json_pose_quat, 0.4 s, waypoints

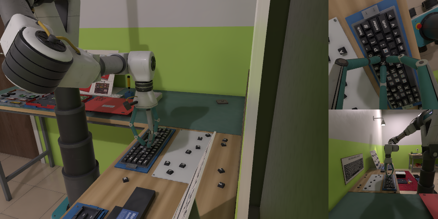R 364 -82 37, 0 0 -100, -56 83 0, 14, tips 0 -14 199, 12 7 199, -11 7 199. Base. Camera 628 -825 474, -24 90 -37, 97 25 -3
{"arm": {"position": [0.364, -0.082, 0.037], "rotation": [0.002, -0.292, 0.956, -0.001], "gripper": 0.014, "thumb": [0.000, -0.014, 0.199], "index": [0.012, 0.007, 0.199], "middle": [-0.011, 0.007, 0.199]}, "base": [0.000, 0.000, 0.000]}

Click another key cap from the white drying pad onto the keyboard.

{"arm": {"position": [0.353, -0.080, 0.025], "rotation": [-0.002, -0.356, 0.935, 0.000], "gripper": 0.000, "thumb": [0.000, -0.012, 0.198], "index": [0.010, 0.006, 0.198], "middle": [-0.009, 0.005, 0.198]}}
